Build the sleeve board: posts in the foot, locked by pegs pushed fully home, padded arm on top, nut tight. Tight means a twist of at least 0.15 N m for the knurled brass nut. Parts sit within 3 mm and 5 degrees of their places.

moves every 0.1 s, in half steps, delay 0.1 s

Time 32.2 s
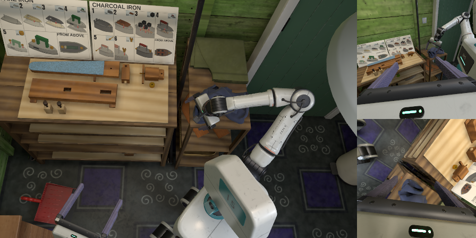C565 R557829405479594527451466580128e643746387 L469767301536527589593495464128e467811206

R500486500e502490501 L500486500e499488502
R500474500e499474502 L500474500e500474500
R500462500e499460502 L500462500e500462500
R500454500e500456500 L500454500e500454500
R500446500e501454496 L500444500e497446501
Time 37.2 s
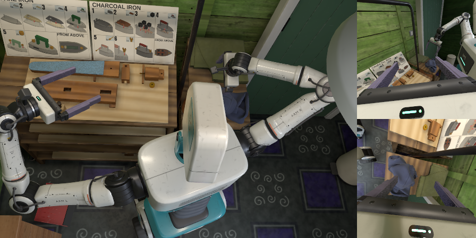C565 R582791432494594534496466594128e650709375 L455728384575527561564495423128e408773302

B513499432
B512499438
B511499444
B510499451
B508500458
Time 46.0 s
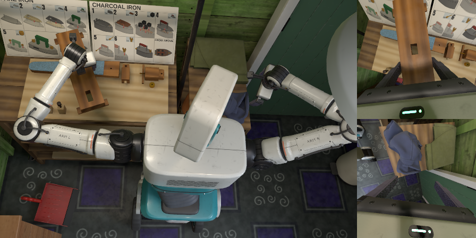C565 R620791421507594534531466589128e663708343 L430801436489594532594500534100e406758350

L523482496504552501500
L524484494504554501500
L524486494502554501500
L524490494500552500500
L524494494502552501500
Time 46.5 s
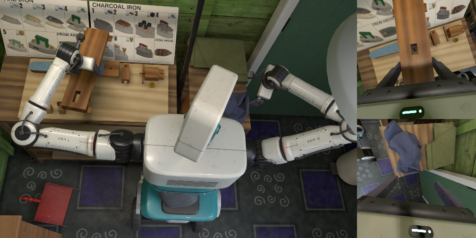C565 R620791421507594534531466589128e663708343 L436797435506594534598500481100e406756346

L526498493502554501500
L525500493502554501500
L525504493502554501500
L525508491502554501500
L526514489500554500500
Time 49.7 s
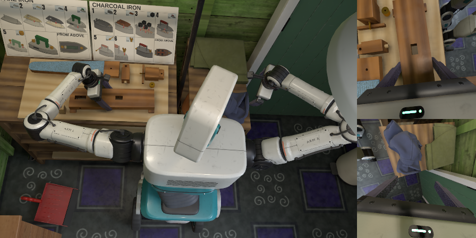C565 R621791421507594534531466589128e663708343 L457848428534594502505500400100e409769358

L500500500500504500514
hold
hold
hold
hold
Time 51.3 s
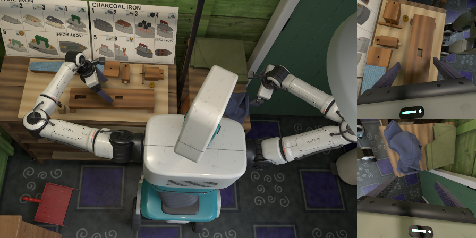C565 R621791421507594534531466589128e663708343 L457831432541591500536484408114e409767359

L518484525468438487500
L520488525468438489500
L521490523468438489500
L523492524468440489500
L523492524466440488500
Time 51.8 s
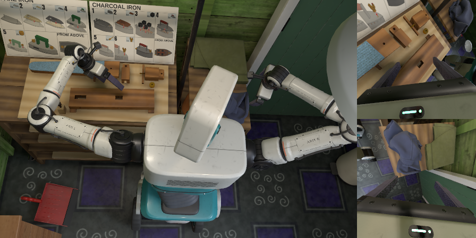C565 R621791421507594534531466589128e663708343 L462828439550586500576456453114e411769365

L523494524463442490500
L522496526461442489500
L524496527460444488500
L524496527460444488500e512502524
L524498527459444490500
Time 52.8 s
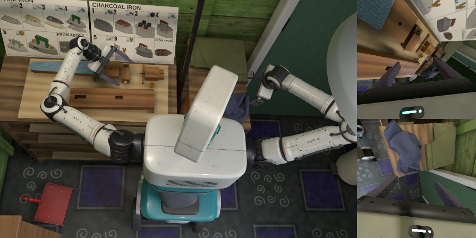C565 R621791421507594534531466589128e663708343 L476826454568573500549455575114e419774379

L532506532451452489500
L538512535451452489500
L544520539454456490500
L548526541460464493500
L545532533476478495500
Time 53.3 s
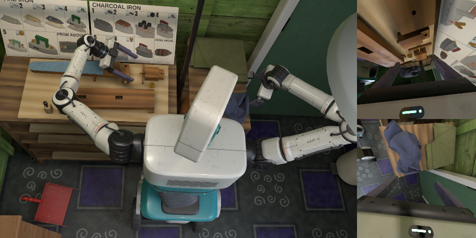C565 R621791421507594534531466589128e663708343 L487830464576565500506493600114e426777388

L534532522
L520522510
L509512504
hold
L500502500
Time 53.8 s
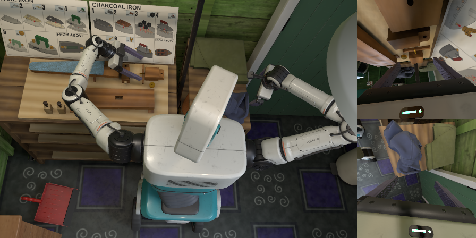C565 R621791421507594534531466589128e663708343 L493836468577564500500500600114e433781394

hold
hold
hold
L500500500500500500466
hold
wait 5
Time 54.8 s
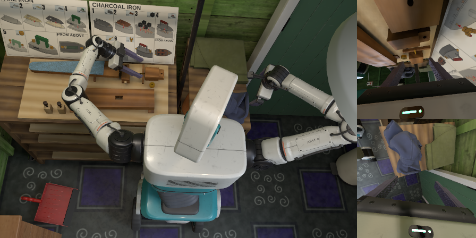C565 R621791421507594534531466589128e663708343 L493836468577564500500500600080e433781394

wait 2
L502504501
L504508500
L509518499
L515524500
L517526500
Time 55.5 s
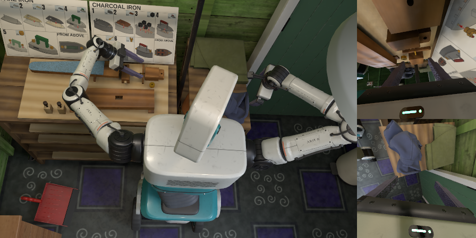C565 R621791421507594534531466589128e663708343 L494838468577564500500500600080e434782394

L520526499
L518528499
L515526500
L511516500
L506510500
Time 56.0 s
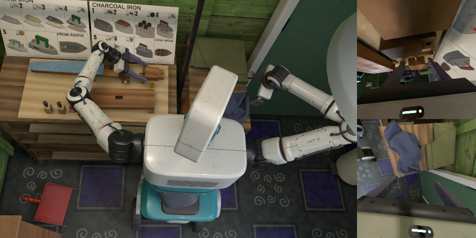C565 R621791421507594534531466589128e663708343 L499845468577564500500500600080e437785395

hold
hold
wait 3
L500500500500500500460
L500500500500500500460
L500500500500500500460
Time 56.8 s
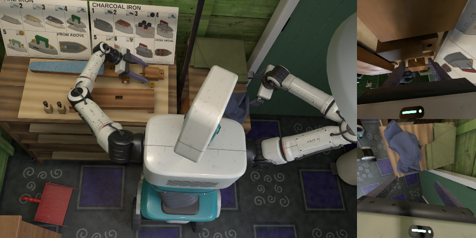C565 R621791421507594534531466589128e663708343 L500846468577564500500500600080e437786395

hold
L500500500500500500460
L500500500500500500490
L500498500500500500490
L500494500500500500490
L500484500
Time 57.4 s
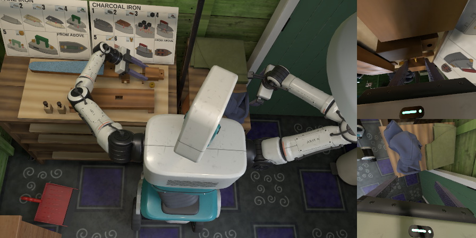C565 R621791421507594534531466589128e663708343 L500846468577564500500500600058e437786395

L500468500
L496454499504502501500
L484442491517506507500
L466436482532512511500
L448442475546518519500
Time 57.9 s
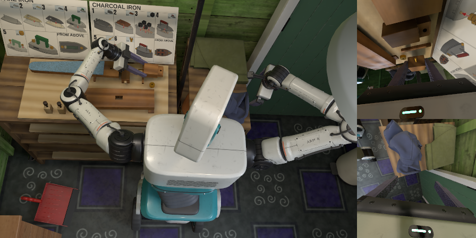C565 R621791421507594534531466589128e663708343 L498835466574567504503491600058e432781392

L437452470552524525500
L434458467553526530500
L434464465552528532500
L432468464550530535500
L430472465547530538500
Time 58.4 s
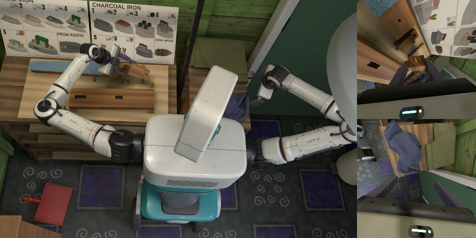C565 R621791421507594534531466589128e663708343 L480823458556579526534450580058e414771373

L428472465544530541500
L427474462541530542500
L425476461538530545500
L423478460534530548500
L421478460531532551500
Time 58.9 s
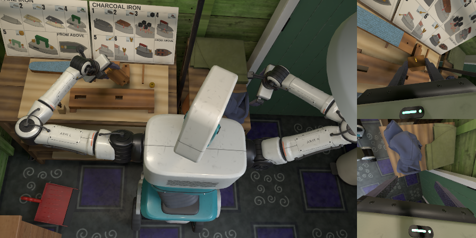C565 R621791421507594534531466589128e663708343 L459816447532583546575448541058e406760350

L418480458529532552500
L413482454526530554500e507460408
L410488451521528554500e513464404
L411496449516522545500
L418504452510516534500
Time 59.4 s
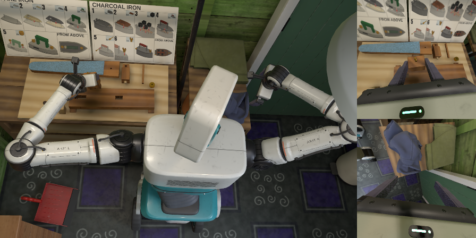C565 R621791421507594534531466589128e663708343 L436811435506579562599487507058e407749325

L438516462505508519500
L460524475501502507500
L481520488
L494512498
hold
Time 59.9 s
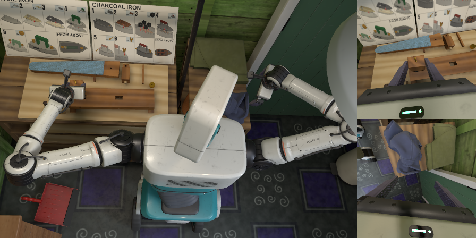C565 R621791421507594534531466589128e663708343 L423816427499577564600500501058e411743313

hold
hold
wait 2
L500502496500498500500
L500504494502494501500
L500510496
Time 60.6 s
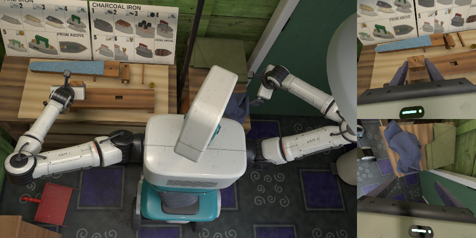C565 R621791421507594534531466589128e663708343 L423817427498577564600500503058e411743313

L501516498500498500500
L501516498
L500508500
hold
L500500500
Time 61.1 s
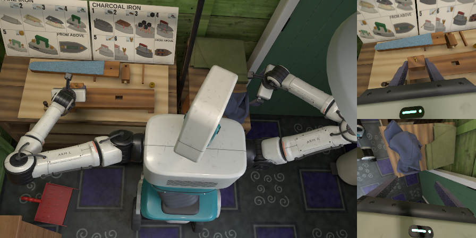C565 R621791421507594534531466589128e663708343 L423820427497576564600500504058e411744313

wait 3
L498502499
L498504499499500502500
L498508499
L501512498
L501518498
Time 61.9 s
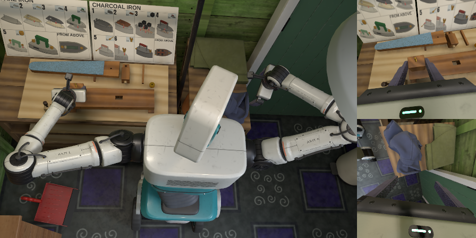C565 R621791421507594534531466589128e663708343 L423821427497577564600501504058e411744314

L500522500
L500522500
L500520500
L498514499
L498508499
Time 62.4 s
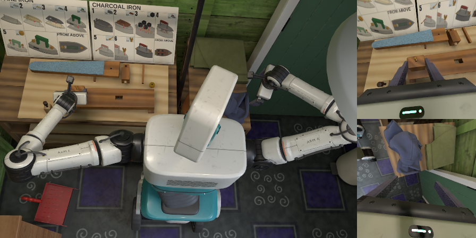C565 R621791421507594534531466589128e663708343 L423827427497577564600501504058e410745316

hold
hold
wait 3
L500502500500498500515
hold
hold
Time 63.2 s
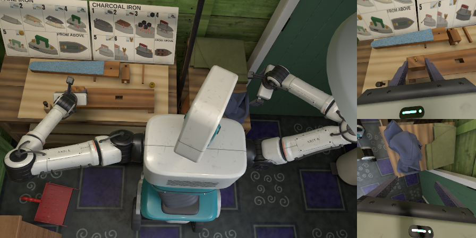C565 R621791421507594534531466589128e663708343 L423828427497576564600500505058e410745316

hold
hold
L500500500
L501496498
L500488496
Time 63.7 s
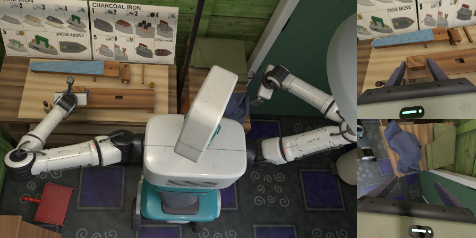C565 R621791421507594534531466589128e663708343 L423828426496577564600500505073e410746316

L499474487
L500460478
L502458479
L500468485
L499482491
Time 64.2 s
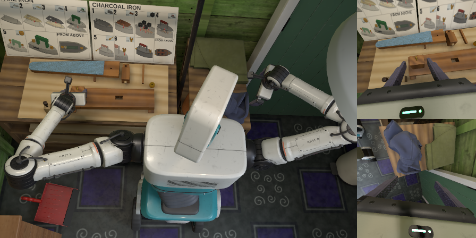C565 R621791421507594534531466589128e663708343 L423819422496576564600500505073e413741310

hold
hold
hold
B496500504
B485500517
B470499534
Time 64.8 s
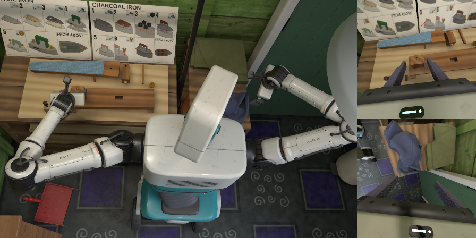C565 R620791421507594534530466589128e663708343 L423818421496577564600500506073e414740307

R498496495 L499498493 B456498549
L499498493 B448497558
R498500499 L500498496 B446497561
B449497557
B458498547
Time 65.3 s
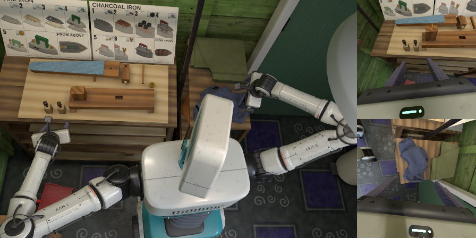C565 R603791410501594534513466593128e659708342 L409818373484576563597500524073e421740260

R502500501 B471499533
B487500516
R502502505 L501502509
hold
hold
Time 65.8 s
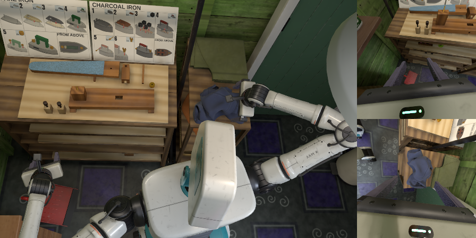C565 R594791402497594534503466594128e657708340 L405818345478576561594500534073e429740234

hold
hold
R500502500
hold
hold
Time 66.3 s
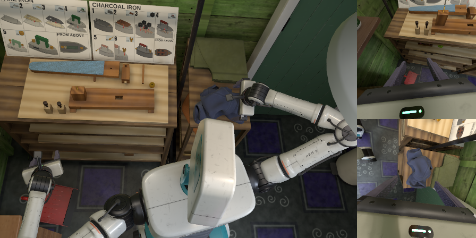C565 R594791403497594534504466594128e657708340 L405818346478577560594500534073e428740235

L505500509500500500490
L513498520500502500500
L531498545500506500500
L549500567500508500500
L560504587500510500500
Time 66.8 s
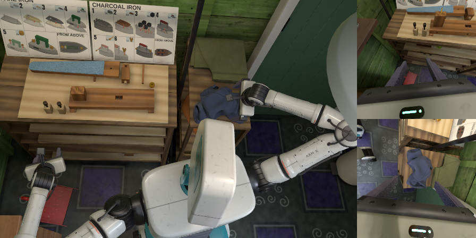C565 R594791402497594534504466594128e657708340 L408818351479577561595500532063e425742238

L568504599500510500500
L571504602500510500500
L573506603500510500500
L572508604500510500500
L572508604500512500500
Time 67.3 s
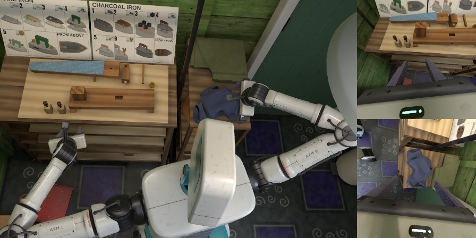C565 R594791402497594534504466594128e657708340 L427819377485577562597500523063e411757265

L572510604502512501500
L570510604503510499500e510540620
L570512604503510499500
L570512604502510501500
L571518602502508501500
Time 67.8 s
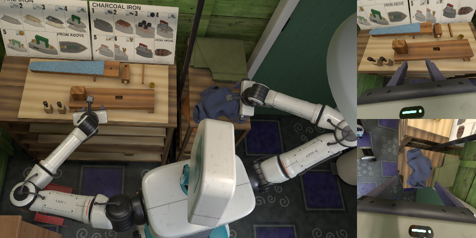C565 R594791402497594534504466594128e657708340 L446822406492577564599500513063e411771300

L569520603502508501500
L567522602502508501500
L565524602502506501500
L559528595503504499500e565512580
L548530584503504499500
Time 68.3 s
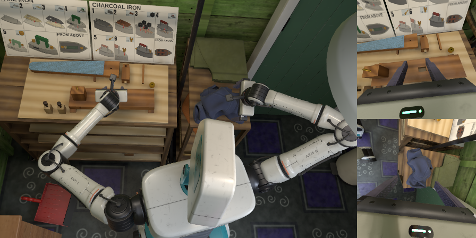C565 R594791403497594534504466594128e657708340 L465827435496577564600500506063e426778329

L533530563
L521528543
L507522525
L500514511
L497506503
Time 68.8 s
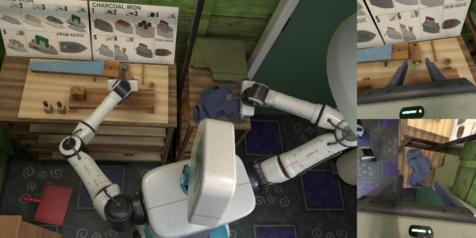C565 R594791403497594534504466594128e657708340 L474835450497576564600500504063e439781341

hold
hold
L500500500
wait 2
L502504501
L501508503
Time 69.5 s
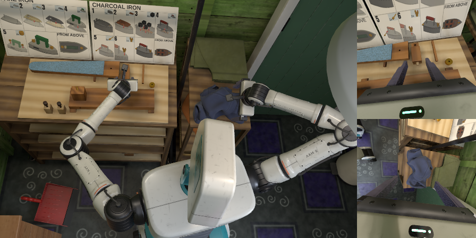C565 R594791403497594534504466594128e657708340 L474835451497576565600500504063e439781341

L501518507
L499526513
L500530515
L500532515
L498532514
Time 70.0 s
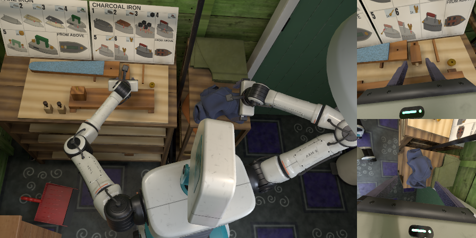C565 R594791403497594534504466594128e657708340 L474843454497576565600500504063e443784343

L498526514
L500518511
L500512504
L499506502
hold
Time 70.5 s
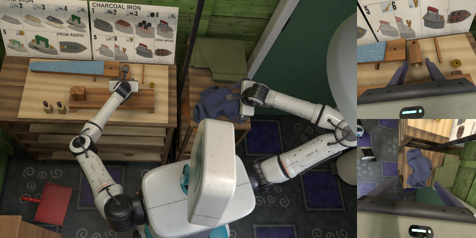C565 R594791403497594534504466594128e657708340 L474847457497576565600500504063e446786344

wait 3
L500500500500500500460
L500500500500500500460
L500500500500500500460
hold
L500500500500500500460
L500500500500500500490
